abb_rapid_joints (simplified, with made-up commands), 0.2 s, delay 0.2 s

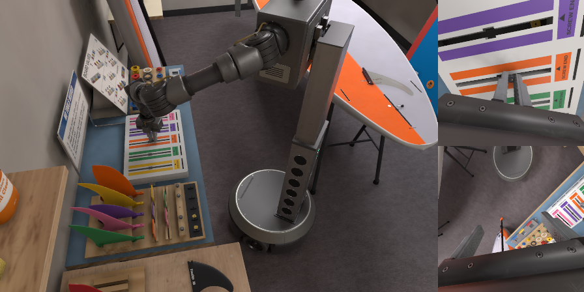R joints 139 18 -89 135 -63 43 -142, 302 -96 507, 0 0 -100, 0 100 0, 110. L joints 65 44 -91 76 -67 -12 -136, 518 393 45, 0 0 -100, -97 -25 0, 13. Torso joints 925. Base. Camera -260 1163 1105, 33 -60 -73, -88 -47 -1
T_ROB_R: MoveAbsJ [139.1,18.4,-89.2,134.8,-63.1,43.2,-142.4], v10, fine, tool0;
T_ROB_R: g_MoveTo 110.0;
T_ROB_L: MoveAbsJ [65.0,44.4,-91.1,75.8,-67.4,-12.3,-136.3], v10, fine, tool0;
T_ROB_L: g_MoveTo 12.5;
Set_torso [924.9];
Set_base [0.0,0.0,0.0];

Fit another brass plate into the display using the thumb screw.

T_ROB_L: MoveAbsJ [62.9,46.3,-90.4,86.6,-68.5,-16.7,-128.2], v300, fine, tool0;
T_ROB_L: g_MoveTo 0.0;
Set_base [0.1,0.0,0.0];
